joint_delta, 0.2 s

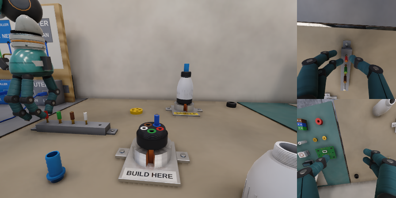R joints 105 87 -61 107 108 -103 -35, 449 -309 1060, 0 -1 -100, 13 99 -1, 83, tips 0 -51 145, 12 49 147, -12 50 147. L joints 85 80 -61 105 -87 88 45, 487 311 904, 0 0 -100, 100 0 0, 21, tips 0 15 145, 12 -31 146, -12 -15 147. Torso joints 430. Base. Head 6 14. Camera 196 9 1015, 96 9 -25, 10 -100 0

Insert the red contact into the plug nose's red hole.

Rt500500500i500500500m500500500 L500500500500500500500496t500496499i500500500m500505498 B500500500
